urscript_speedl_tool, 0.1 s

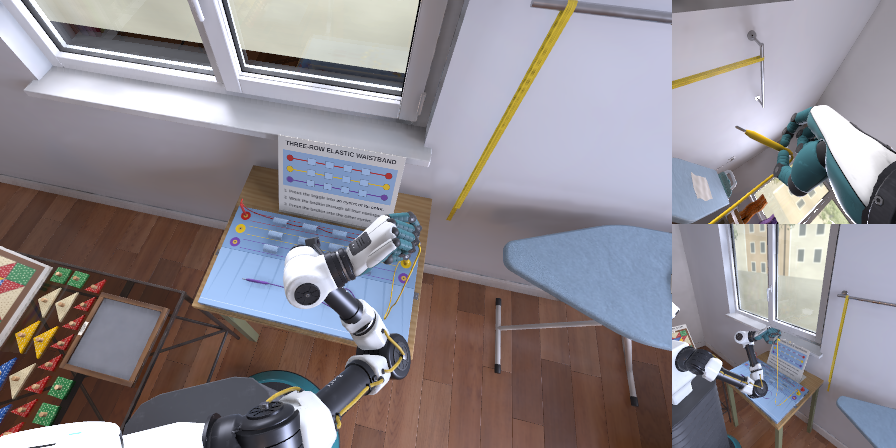R 150 580 283, 93 36 5, 28 -80 52, 0, tips 17 36 106, 21 55 107, 7 45 63, -10 43 56, -22 42 51. Base. Camera 1118, -1 88 48, 100 1 0

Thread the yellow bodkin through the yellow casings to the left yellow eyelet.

speedl(in_tool([0.131, -0.191, 0.007, -0.04, 0.28, 0.08]), a=5)
rq_move(255)
set_thumb([-0.001, -0.014, 0.008])
set_index([0.000, 0.000, 0.000])
set_middle([0.000, 0.000, 0.000])
set_ring([0.000, 0.000, 0.000])
set_little([0.000, 0.000, 0.000])
set_base([0.000, 0.000, 0.00])
